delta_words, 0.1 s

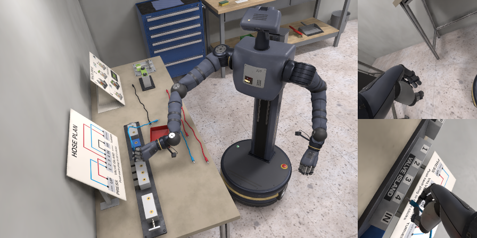R -367 990 898, -91 20 36, -38 -2 -93, 1, tips 19 34 106, 19 55 108, 6 45 62, -10 44 56, -22 42 51. L 533 1277 923, 0 100 0, 62 0 78, 15, tips 15 -32 124, 21 -62 125, 4 -62 126, -12 -63 122, -28 -65 109. Base. Camera 1936, -9 66 75, 99 13 0

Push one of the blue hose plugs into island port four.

R right 0 close 1t501510495i502490493m500500500r500500500l500500500 L right 0 open 1t500501501i500500500m500500500r500500500l500500500 B500500500
